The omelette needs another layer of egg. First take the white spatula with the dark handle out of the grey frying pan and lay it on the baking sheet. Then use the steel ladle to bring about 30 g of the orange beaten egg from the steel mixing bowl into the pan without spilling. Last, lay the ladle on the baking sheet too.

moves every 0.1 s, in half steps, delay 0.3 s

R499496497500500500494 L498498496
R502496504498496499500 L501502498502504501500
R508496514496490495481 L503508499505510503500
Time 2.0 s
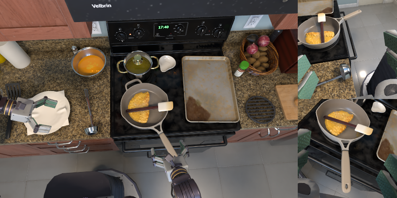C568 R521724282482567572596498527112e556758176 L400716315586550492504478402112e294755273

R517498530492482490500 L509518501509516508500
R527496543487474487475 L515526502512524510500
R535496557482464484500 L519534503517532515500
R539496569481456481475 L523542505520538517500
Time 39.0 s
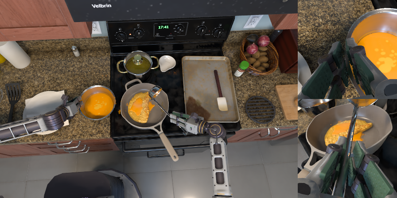C568 R541761331426548547566540563015e569735204 L405771357519571568595470505009e300731280

R568484576500538477500 L471498569
R561486583499538476500 L474498568
R556486587499536476500 L474496568
R551490589502536475500 L476496568e528498520
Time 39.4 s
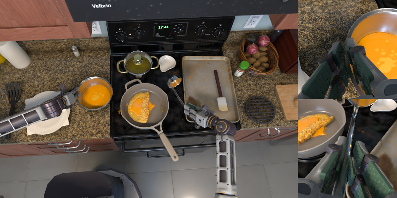C568 R558758345451560563587528542015e570733209 L399771372519571568595470506009e302732281

R550504586502536475500 L475496569e527496517
R547522579502532478500e496518573 L478496569e531498522
R540554561502526482500 L476498568
R529568544501518487500 L480496570
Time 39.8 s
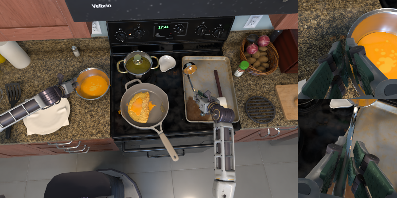C568 R571758363480567571598511516015e570734223 L395771387519571568595470505009e306732284

R520580524501510491500 L478500569
R513568513501506494500 L481498568
R507552504 L482498567
R500536500501502498500 L483498560
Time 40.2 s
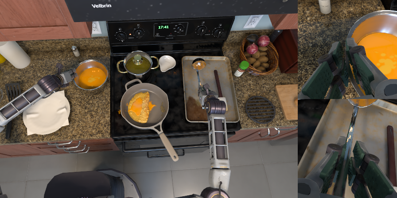C568 R579772374497569573600502502015e570737231 L391771403519571568595469506009e312733288

R498524499 L484500551
R497522498 L486500541
R498512496 L490500531
L491502522
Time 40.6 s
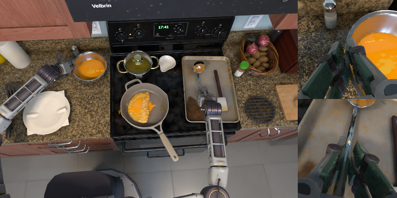C568 R580781375500569573600500500015e570737232 L388771416519571568595470506009e321734292

R499496497498500499500 L495502511
R498498499498500499523 L496500502501498503537
L498500499
hold
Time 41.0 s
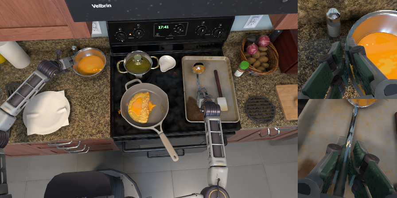C568 R580783375500568573600500500015e570738232 L387771422519571568595469506009e326735294

hold
hold
hold
hold
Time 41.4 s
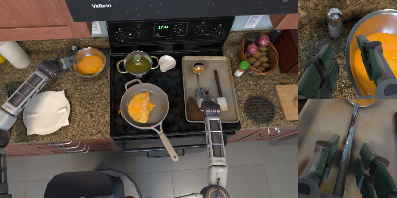C568 R580783375500569573600500500038e570738232 L387772422518571568595470506046e326735294

hold
R497474498 L497478493
R498448496 L496458488
R498420492 L494432480500500500500
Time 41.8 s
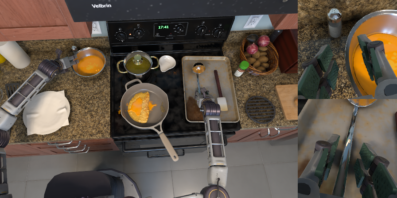C568 R580783375500569573600500500038e570738232 L387771422517571568595471506046e326735294

R495404485 L490420470
R489396469 L483414456
R485398453497500501500 L477422443e459464479
R483404440 L472432433
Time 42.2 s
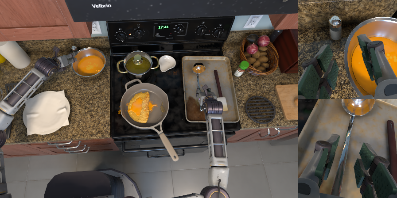C568 R580769374500569573600500500038e570736231 L386759419517571569595471506046e323730293

R481410436 L469438426
R483416437e504500472 L466446422
R484422443497500501500e500502481 L466446422
R487436454 L466450427
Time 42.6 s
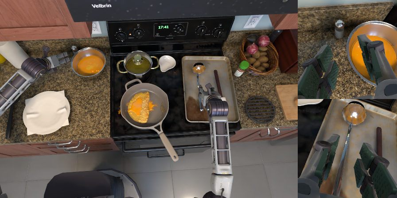C568 R576750362501570572600500500038e570733222 L381745405517571569595471506046e311723286

R490456468 L469454433
R495478482 L476466447
R497490493 L485476464
L492488483
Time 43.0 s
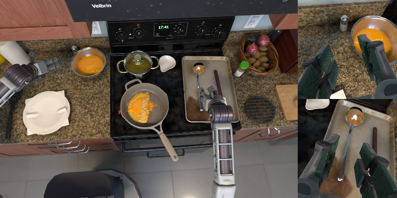C568 R574737353501570571600500499038e570733217 L374734390517570569595471506046e299720277

L497494493
hold
hold
hold
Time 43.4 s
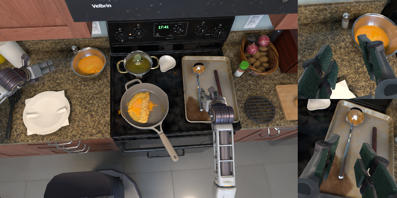C568 R574736352501571571600500499038e570733217 L372731386517571568595471506046e297720275

hold
hold
L495498497
hold
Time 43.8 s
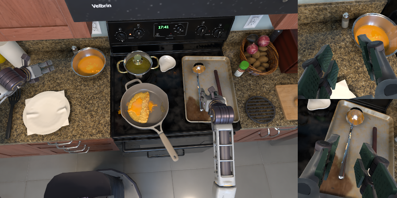C568 R574736352501571571600500500038e570733217 L372731386517571568595471506046e297719275

hold
hold
hold
hold
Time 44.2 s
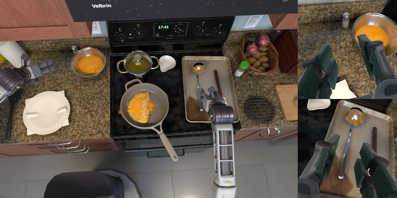C568 R574736352501571571600500500038e570733217 L372731386517571568595471506046e296720275

hold
hold
hold
hold
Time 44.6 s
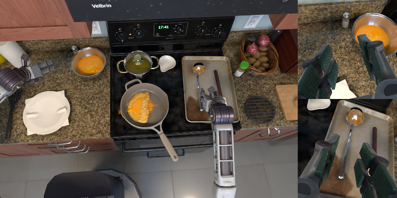C568 R574736352501571571600500500038e570733217 L372731386517571568595471506046e296720275

hold
hold
hold
hold
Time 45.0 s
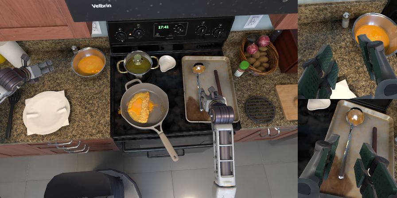C568 R574736352501571571600500500038e570733217 L372731386517571568595471506046e296720275

hold
hold
hold
hold
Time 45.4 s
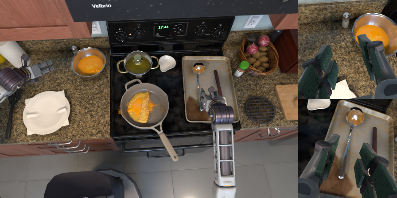C568 R574736352501571571600500500038e570733217 L372731386517571568595471506046e296720275

done
